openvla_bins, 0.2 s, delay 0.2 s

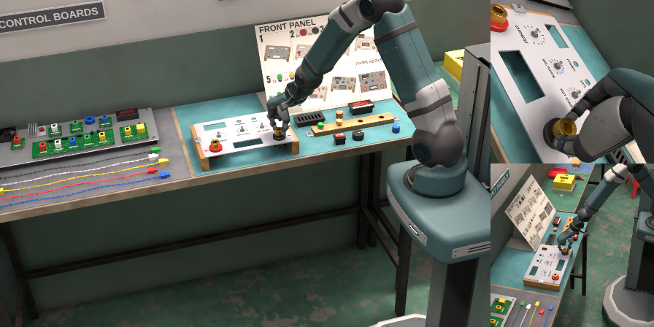R 100 -100 1994, 6 83 55, -62 -40 68, 9, tips 14 31 124, 15 65 125, 7 45 69. Base. Camera 1117, -6 -83 -56

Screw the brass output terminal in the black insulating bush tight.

128 128 128 128 128 128 42 124 128 128 132 128 128 128 128 128 128 128 128
